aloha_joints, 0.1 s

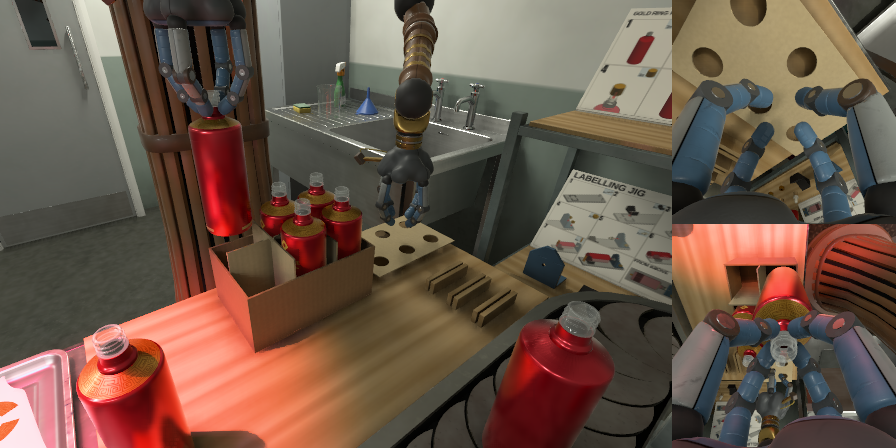R joints 41 84 -120 132 65 -72 -42, 435 -112 413, 0 0 -100, -75 67 1, 19, tips 0 -20 177, 19 0 177, -1 19 177, -20 0 177. L joints 79 48 -129 96 38 -66 48, 457 305 107, 0 0 -100, -100 -6 0, 42, tips 0 30 179, 30 0 179, 0 -31 179, -31 0 179. Torso joints 688. Base. Camera 1022 -260 519, -73 48 -49, 54 84 1
[1.372, 0.834, -2.260, 1.673, 0.669, -1.154, 0.834, 0.21, 0.000, 0.030, 0.179, 0.030, 0.000, 0.179, 0.000, -0.031, 0.179, -0.031, 0.000, 0.179, 0.712, 1.473, -2.100, 2.300, 1.128, -1.252, -0.725, 0.10, 0.000, -0.020, 0.177, 0.019, 0.000, 0.177, -0.001, 0.019, 0.177, -0.020, 0.000, 0.177, 0.688, 0.000, 0.000, 0.000]

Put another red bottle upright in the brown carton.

[1.372, 0.834, -2.259, 1.673, 0.669, -1.154, 0.834, 0.21, 0.000, 0.030, 0.179, 0.030, 0.000, 0.178, 0.000, -0.031, 0.179, -0.031, 0.000, 0.179, 0.712, 1.461, -2.114, 2.289, 1.112, -1.246, -0.729, 0.02, 0.000, 0.003, 0.161, -0.014, 0.002, 0.154, 0.001, -0.014, 0.154, 0.013, -0.003, 0.154, 0.688, 0.000, 0.000, 0.000]
